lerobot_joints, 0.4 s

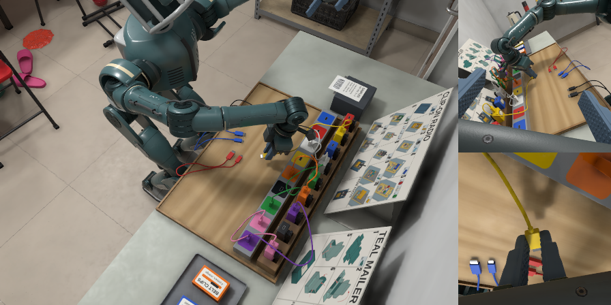R joints 112 14 -112 60 -63 103 3, 530 -134 60, -21 -17 -96, 63 -78 1, 15. L joints 110 58 -86 61 -11 96 -105, 477 287 305, -7 -98 -19, -77 18 -61, 110. Torso joints 205. Base. Camera 774 -768 1081, -29 47 -84, 85 52 0
{"right_j1.pos": 111.5, "right_j2.pos": 13.6, "right_j3.pos": -111.6, "right_j4.pos": 59.8, "right_j5.pos": -63.4, "right_j6.pos": 103.0, "right_j7.pos": 2.9, "right_grip.pos": 13, "left_j1.pos": 110.3, "left_j2.pos": 58.5, "left_j3.pos": -85.7, "left_j4.pos": 60.8, "left_j5.pos": -10.7, "left_j6.pos": 96.2, "left_j7.pos": -105.2, "left_grip.pos": 100, "t1.pos": 204.9, "forward.pos": 0.0, "left.pos": 0.0, "turn_left.pos": 0.0}

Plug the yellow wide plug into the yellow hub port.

{"right_j1.pos": 118.2, "right_j2.pos": 25.7, "right_j3.pos": -110.0, "right_j4.pos": 81.0, "right_j5.pos": -68.7, "right_j6.pos": 79.2, "right_j7.pos": 23.6, "right_grip.pos": 0, "left_j1.pos": 110.3, "left_j2.pos": 58.4, "left_j3.pos": -85.7, "left_j4.pos": 60.7, "left_j5.pos": -10.7, "left_j6.pos": 96.2, "left_j7.pos": -105.1, "left_grip.pos": 100, "t1.pos": 204.3, "forward.pos": 0.0, "left.pos": -0.1, "turn_left.pos": 0.0}
